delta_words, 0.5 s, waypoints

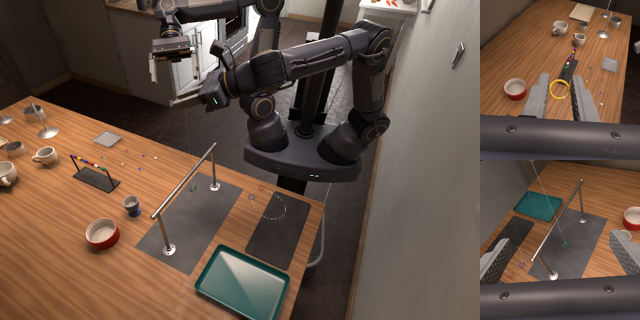R -182 388 748, 14 53 -84, -99 12 -9, 110. L -134 363 581, -90 42 11, 13 0 99, 24. Camera 781, 2 69 72, 100 -2 0

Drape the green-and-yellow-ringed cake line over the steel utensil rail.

R right 0 tipaway 0 L right 71 down 106 near 23 tipnear 1 cw 1 tipright 6 close 6
